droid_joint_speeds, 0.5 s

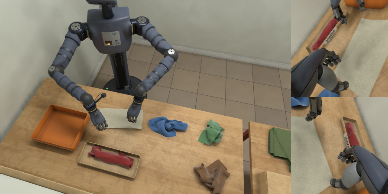R joints 75 29 -79 75 68 -63 18, 648 -111 95, -14 -7 -99, 86 48 -16, 60, tips 15 9 124, 21 84 126, 4 84 125, -13 85 121, -28 87 109. L joints 86 32 -97 81 83 -52 10, 618 104 96, -12 10 -99, -74 65 15, 60, tips 15 -9 124, 21 -84 125, 4 -84 126, -12 -85 122, -28 -87 109. Torso joints 681. Base. Camera 1193 130 1219, -53 5 -85, 11 99 -1

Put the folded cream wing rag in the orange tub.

[-0.06, -0.08, 0.07, -0.10, 0.31, 0.13, -0.76, 0.37, 0.000, 0.000, 0.000, 0.000, 0.000, 0.000, 0.000, 0.000, 0.000, 0.000, 0.000, 0.000, 0.000, 0.000, 0.000, -0.12, 0.02, 0.12, 0.11, 0.23, 0.05, -0.67, 0.37, 0.000, 0.000, 0.000, 0.000, 0.000, 0.000, 0.000, 0.000, 0.000, 0.000, 0.000, 0.000, 0.000, 0.000, 0.000, 0.000, 0.000, 0.000, 0.000]
